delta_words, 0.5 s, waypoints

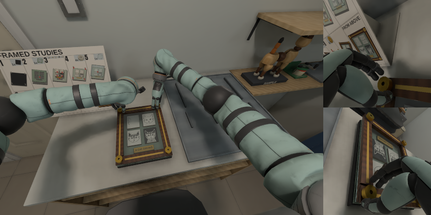R -7 452 403, 0 100 0, -34 0 -94, 30, tips 12 18 105, 20 60 106, 5 60 105. L -183 452 368, 0 100 0, 82 0 -57, 30, tips 13 -18 104, 20 -60 105, 5 -61 106. Base. Head -12 42. Camera 512, 2 76 64, 100 -3 0

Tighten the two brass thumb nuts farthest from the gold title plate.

R down 4 cw 3 tipright 1 close 25t501504500i500490500m500491500 L down 5 near 1 cw 4 close 25t500493501i500507500m500509500 B500500500
